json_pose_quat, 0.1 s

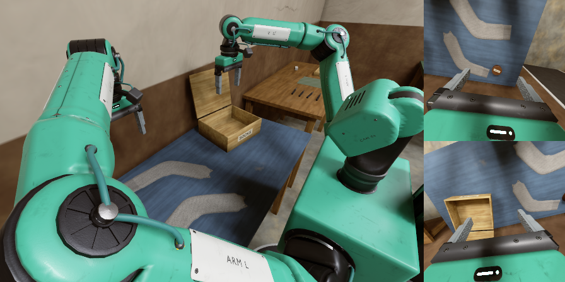R 537 -205 1173, 0 0 -100, 10 99 0, 105. L 584 247 1161, 0 0 -100, 1 100 0, 110. Base. Camera 139 441 1473, 48 -64 -61, -81 -59 -1
{"right": {"position": [0.537, -0.205, 1.173], "rotation": [0.001, -0.052, -0.999, 0.000], "gripper": 0.105}, "left": {"position": [0.584, 0.247, 1.161], "rotation": [0.001, -0.007, -1.000, 0.000], "gripper": 0.110}, "base": [0.000, 0.000, 0.000]}

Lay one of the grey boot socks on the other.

{"right": {"position": [0.544, -0.176, 1.129], "rotation": [0.002, -0.148, -0.989, 0.000], "gripper": 0.094}, "left": {"position": [0.616, 0.235, 1.119], "rotation": [0.002, -0.024, -1.000, 0.000], "gripper": 0.094}}
